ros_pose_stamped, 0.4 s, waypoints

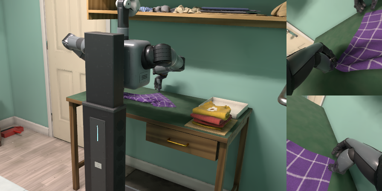R 692 117 42, 0 0 -100, 69 72 1, 34, tips 17 21 123, 26 72 125, 6 72 125, -15 72 121. L 441 291 44, 0 1 -100, -91 -42 -1, 0, tips 16 -48 120, 24 -58 124, 6 -56 124, -13 -52 121. Base. Camera -1215 -900 637, 82 49 -29, 52 -85 3
right_pose: {position: {x: 0.6925, y: 0.1171, z: 0.0416}, orientation: {x: 0.373, y: 0.928, z: 0.003, w: 0.001}}
right_gripper: {position: 0.0344}
right_thumb: {thumb_x: 0.0169, thumb_y: 0.0213, thumb_z: 0.1232}
right_index: {index_x: 0.0258, index_y: 0.0719, index_z: 0.1245}
right_middle: {middle_x: 0.0056, middle_y: 0.0724, middle_z: 0.1250}
right_ring: {ring_x: -0.0148, ring_y: 0.0720, ring_z: 0.1209}
left_pose: {position: {x: 0.4406, y: 0.2912, z: 0.0438}, orientation: {x: -0.841, y: 0.541, z: 0.001, w: 0.004}}
left_gripper: {position: 0.0000}
left_thumb: {thumb_x: 0.0165, thumb_y: -0.0478, thumb_z: 0.1198}
left_index: {index_x: 0.0245, index_y: -0.0576, index_z: 0.1243}
left_middle: {middle_x: 0.0056, middle_y: -0.0561, middle_z: 0.1241}
left_ring: {ring_x: -0.0130, ring_y: -0.0521, ring_z: 0.1212}
base: {forward: 0.0000, left: 0.0000, turn_left: 0.000}

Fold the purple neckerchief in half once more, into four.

right_pose: {position: {x: 0.6907, y: 0.1150, z: 0.0322}, orientation: {x: 0.373, y: 0.928, z: 0.003, w: 0.002}}
right_gripper: {position: 0.0348}
right_thumb: {thumb_x: 0.0166, thumb_y: 0.0205, thumb_z: 0.1235}
right_index: {index_x: 0.0259, index_y: 0.0718, index_z: 0.1245}
right_middle: {middle_x: 0.0056, middle_y: 0.0728, middle_z: 0.1246}
right_ring: {ring_x: -0.0148, ring_y: 0.0715, ring_z: 0.1211}
left_pose: {position: {x: 0.4406, y: 0.2909, z: 0.0439}, orientation: {x: -0.841, y: 0.541, z: 0.001, w: 0.005}}
left_thumb: {thumb_x: 0.0207, thumb_y: -0.0658, thumb_z: 0.1107}
left_index: {index_x: 0.0235, index_y: -0.0417, index_z: 0.1172}
left_middle: {middle_x: 0.0056, middle_y: -0.0485, middle_z: 0.1208}
left_ring: {ring_x: -0.0132, ring_y: -0.0529, ring_z: 0.1212}
